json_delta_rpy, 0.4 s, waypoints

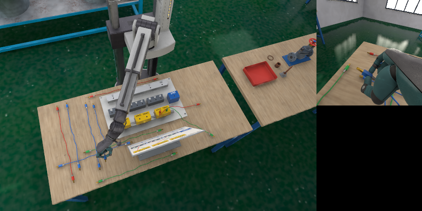R 744 -503 912, 49 -6 -87, 0 -100 6, 0, tips 19 35 104, 19 59 104, 7 32 73, -8 29 66, -17 31 58. Base. Camera 1078 -397 2276, -38 23 -90, 35 93 9

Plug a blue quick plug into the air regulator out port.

{"arm": {"position": {"x": -30.0, "y": -13.5, "z": 85.6}, "rotation": {"roll": -1.1, "pitch": -3.8, "yaw": -4.5}, "thumb": {"thumb_x": -0.3, "thumb_y": 6.0, "thumb_z": -3.8}, "index": {"index_x": 1.2, "index_y": -7.6, "index_z": -3.7}, "middle": {"middle_x": 0.0, "middle_y": 0.0, "middle_z": -2.0}, "ring": {"ring_x": 0.0, "ring_y": -0.1, "ring_z": -2.8}, "little": {"little_x": 1.0, "little_y": 0.0, "little_z": -1.2}}, "base": {"forward": 0.1, "left": -0.1, "turn_left": 0.0}}
